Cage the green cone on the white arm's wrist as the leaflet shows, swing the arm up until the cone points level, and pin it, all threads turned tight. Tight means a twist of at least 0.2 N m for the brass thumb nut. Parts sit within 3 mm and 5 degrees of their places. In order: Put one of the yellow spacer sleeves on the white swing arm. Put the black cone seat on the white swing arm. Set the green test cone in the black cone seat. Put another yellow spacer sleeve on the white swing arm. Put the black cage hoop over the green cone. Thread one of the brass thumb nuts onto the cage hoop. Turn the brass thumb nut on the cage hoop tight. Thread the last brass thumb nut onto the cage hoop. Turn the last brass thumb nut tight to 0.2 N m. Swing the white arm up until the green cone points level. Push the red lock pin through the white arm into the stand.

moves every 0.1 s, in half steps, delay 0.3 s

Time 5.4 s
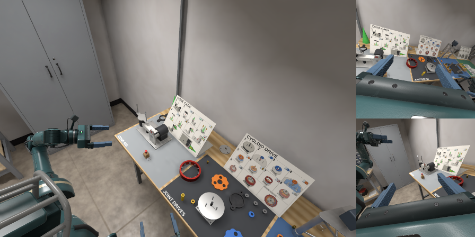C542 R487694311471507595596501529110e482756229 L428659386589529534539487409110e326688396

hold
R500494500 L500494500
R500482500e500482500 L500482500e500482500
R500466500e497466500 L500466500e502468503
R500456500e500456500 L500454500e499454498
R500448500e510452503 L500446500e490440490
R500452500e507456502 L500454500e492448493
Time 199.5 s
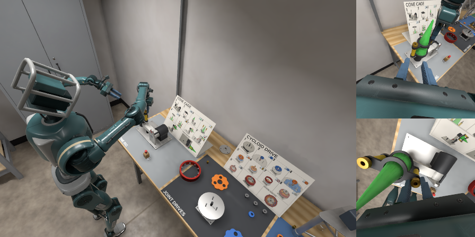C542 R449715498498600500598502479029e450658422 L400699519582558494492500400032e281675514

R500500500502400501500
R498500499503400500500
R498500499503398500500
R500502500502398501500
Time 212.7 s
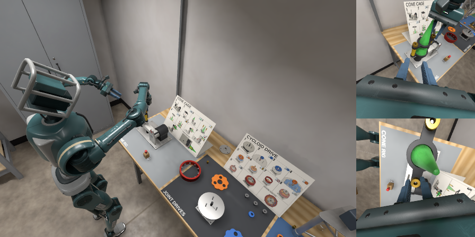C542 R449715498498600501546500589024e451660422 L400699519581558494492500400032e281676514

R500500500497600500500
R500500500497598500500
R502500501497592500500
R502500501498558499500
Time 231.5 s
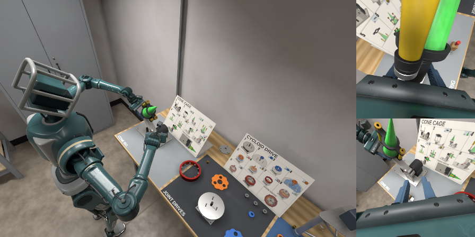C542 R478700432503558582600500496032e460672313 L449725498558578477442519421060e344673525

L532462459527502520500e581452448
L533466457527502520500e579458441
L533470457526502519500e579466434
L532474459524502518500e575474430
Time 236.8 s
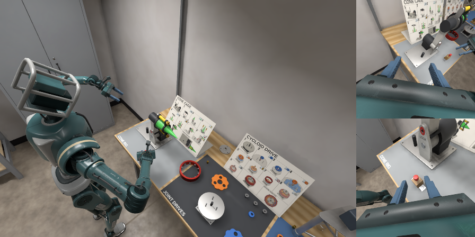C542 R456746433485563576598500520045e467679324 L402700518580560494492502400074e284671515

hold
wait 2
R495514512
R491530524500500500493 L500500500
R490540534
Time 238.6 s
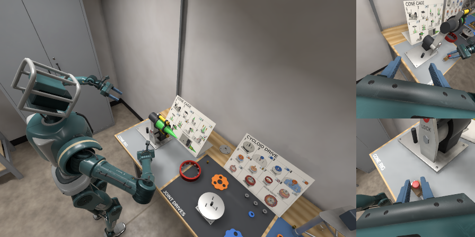C542 R454758444484563576598500520026e472688336 L400700519581558494492500400074e281672514

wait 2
R500478500
R500454500
R500438500
R500436500e499468486
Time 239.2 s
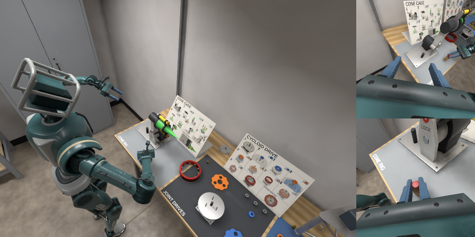C542 R454758444484563576598500520017e472688336 L400700519581558494492500400074e281672514

R499440502e499470489
R499450502
R500472500501500498500
R500492500
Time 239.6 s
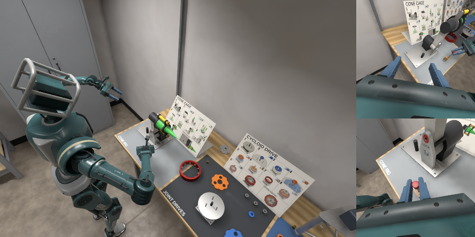C542 R454746443485563576598500520017e471682333 L400700519581558494492500400074e281672514

R502500501500500500500
hold
R500500500
hold
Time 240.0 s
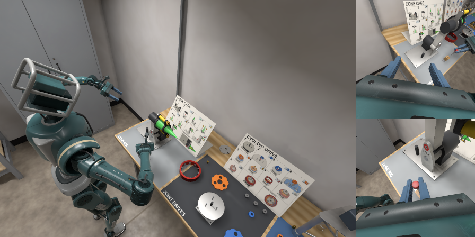C542 R454739443485563576598500520017e471680331 L400700519581558494492500400074e281672514

R499500502
R495500503498496499500
R491502505498490496500
R485504508498486493500e506506515
R476504513496482492500e507514519
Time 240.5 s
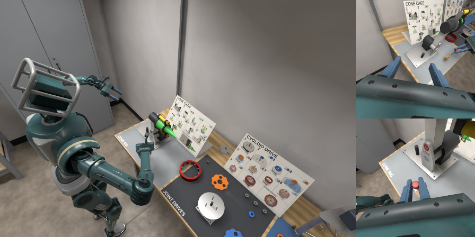C542 R454740444485563576598500520017e471680331 L400700519581558494492500400074e281672514

R465504517496474486500e510518529
R455506522495462481500e512524539
R446504527497454476500e512532552
R440502531499452470500e508544556
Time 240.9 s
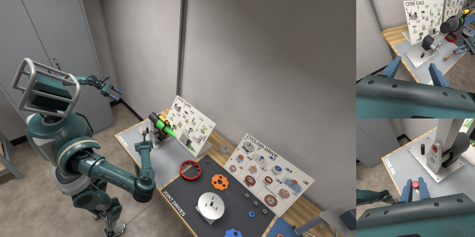C542 R450740446480565573595495530017e472681335 L400700519581558494492500400074e281672514

R443500530501450464500e504550558
R446496530506448458500e497556560
R450490534512448455500e488568558
R455486535517448449500e477584552
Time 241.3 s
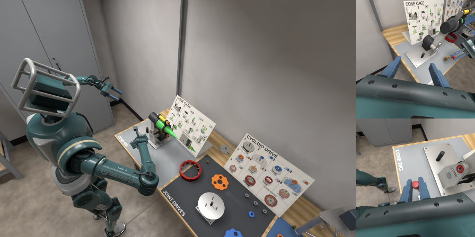C542 R437741452470572562575477562017e475688345 L400700519581558494492500400074e281672514

R465484533524452447500e465588541
R474482531531456448500e455588525
R489482525533464455500e450582507
R502484520532472459500e445578493
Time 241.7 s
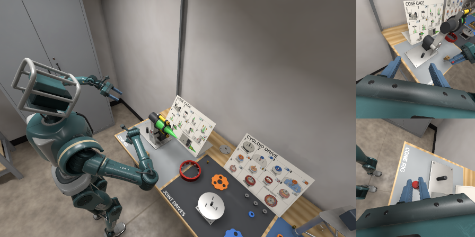C542 R427739459474577559532449580017e472703358 L400700519581558494492500400074e281672514

R511488515531480463500e443570481
R519492508530486468500e441562471
R524498502526490472500e439556464
R527504496522494477500e437548463
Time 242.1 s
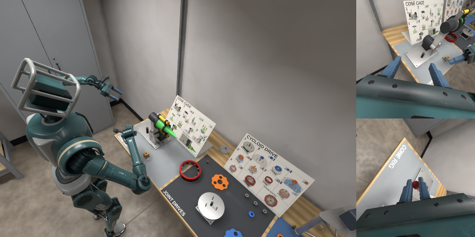C542 R425735465483568571492427568017e462721360 L400700519581558494492500400074e281672514

R529508493518500481500e438540461
R530510489516502484500e440534463
R530512486514502486500e442528464
R530514483513504488500e445524466
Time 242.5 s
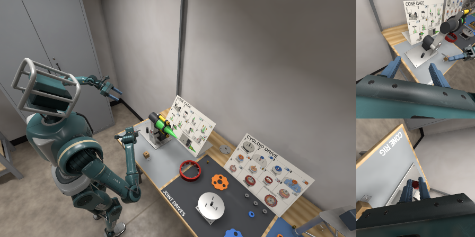C542 R431735465491557582473420553017e449733353 L400700519581558494492500400074e281672514

R527516483509504489500e449518470
R524514484508504491500e457514477
R520514485508504494500e463510479
R516512487504504495500e470506483
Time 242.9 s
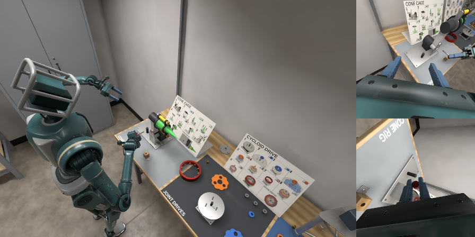C542 R438738461498549587465418545017e436740345 L400700519581558494492500400074e281672514

R512508489503504497500e478504489
R506506492503502497500e486502491
R503504497e493502496
hold
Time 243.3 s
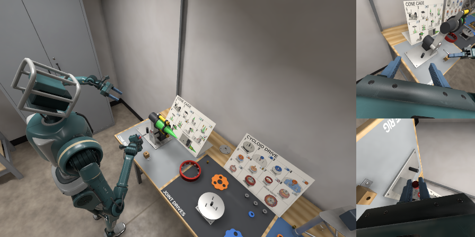C542 R442740458503545589463418543017e428742340 L400700519581558494492500400074e281672514

hold
R502498501
R511498509
R517498517
R516500516
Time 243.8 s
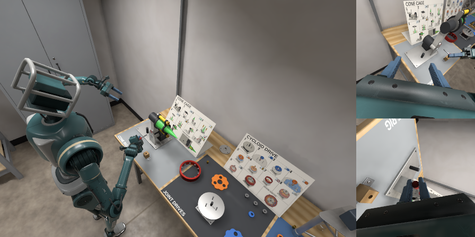C542 R443741458503544590462418542017e426742339 L400700519581558494492500400074e281672514

R511500509
R506500505
hold
R502500501
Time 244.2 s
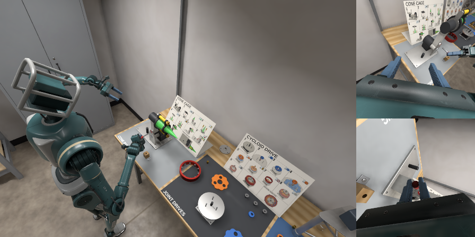C542 R445741460503544590462418542017e428742342 L400700519581558494492500400074e281672514

hold
hold
hold
hold
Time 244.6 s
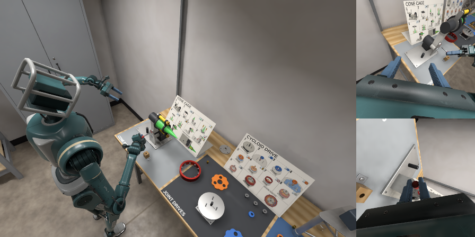C542 R446741461503544590462418542017e429742342 L400700519581558494492500400074e281672514

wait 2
R502500501
R503498505501502498500
R506496508
R506496508501502498500
R506496508
R509498508
R509500508
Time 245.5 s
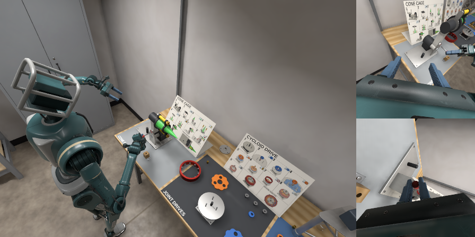C542 R447740462505544590462418542017e429743343 L400700519581558494492500400074e281672514

R508500506
R508500506
R509500508
R508498509
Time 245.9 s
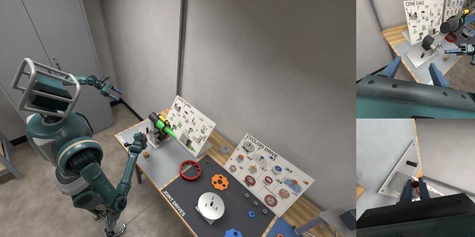C542 R449740464505543590462418542017e430743345 L400700519581558494492500400074e281672514

R509498508
R508500506
R508500506
R506500505
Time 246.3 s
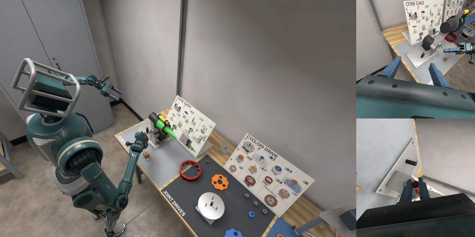C542 R451740466505543590462418542017e431742347 L400700519581558494492500400074e281672514

hold
R502500501
hold
R500500500
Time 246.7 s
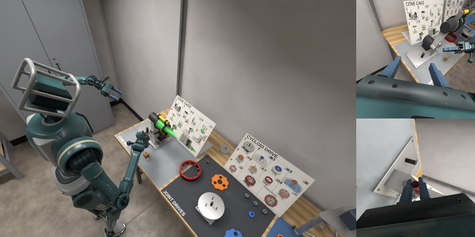C542 R452740467505543590462418542017e433742348 L400700519581558494492500400074e281672514

R506500505
R518500515
R526500522
R526500522
R519498518e506500521
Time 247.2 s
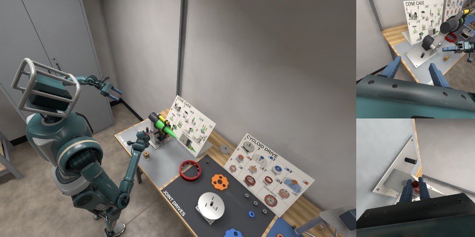C542 R454740468505543590462418542017e433742349 L400700519581558494492500400074e281672514

R512498510
R508500506
hold
R505500504
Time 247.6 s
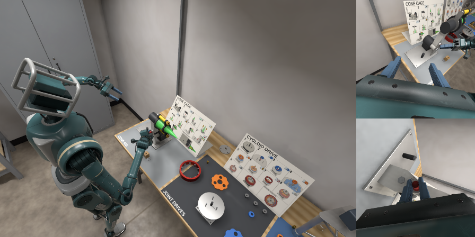C542 R458740472505543590462418542017e436741354 L400700519581558494492500400074e281672514

hold
hold
R506500502500502500510
R504500501
hold
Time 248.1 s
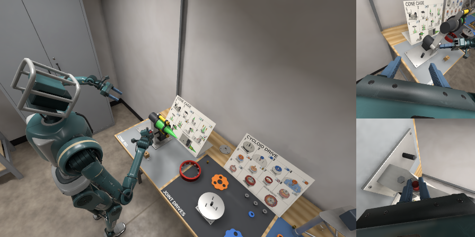C542 R459740472505543590462418542017e436741355 L400700519581558494492501400074e281672514

R506504500498500499500
hold
hold
hold
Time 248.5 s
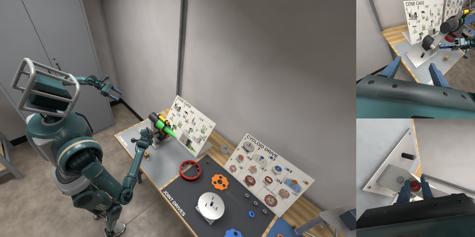C542 R458739472505543590462417542026e436741355 L400700519581558494492500400074e281672514

hold
R498498480
R492492457
R489484433
R494478417
R509476411e501468409
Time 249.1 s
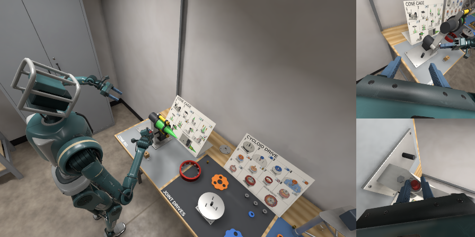C542 R458739471505544590462418542027e437741353 L400700519581558494492500400074e281672514

R524478416e504458412
R525482433e507458430
R520488451e504466449
R512494471e501478467
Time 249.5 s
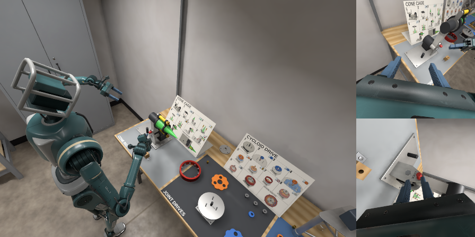C542 R458735454506544590462418542027e436736336 L400700519581558494492500400074e281672514

R506496484e501486480
R504496493
R503498497
R501500498
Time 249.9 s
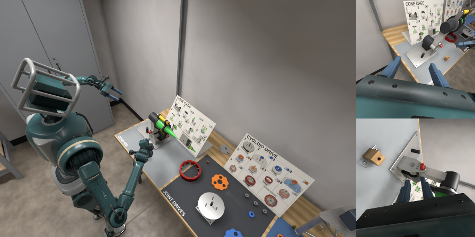C542 R462732442505544590462418542027e437729324 L400700519581558494492500400074e281672514

hold
hold
hold
hold
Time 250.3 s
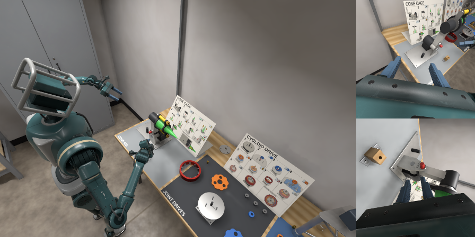C542 R463731441505544590462418542027e437728323 L400700519581558494492500400074e281672514

hold
hold
hold
hold
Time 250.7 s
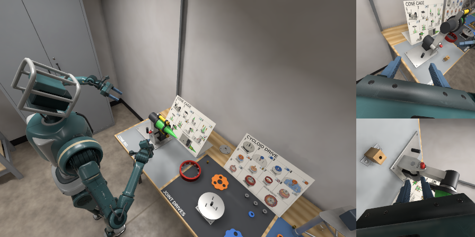C542 R463732441505544590462418542027e437728323 L400700519581558494492500400074e281672514

hold
hold
hold
hold
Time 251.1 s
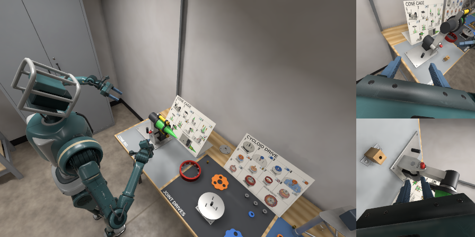C542 R463732441505544590462418542027e437728323 L400700519581558494492500400074e281672514

done
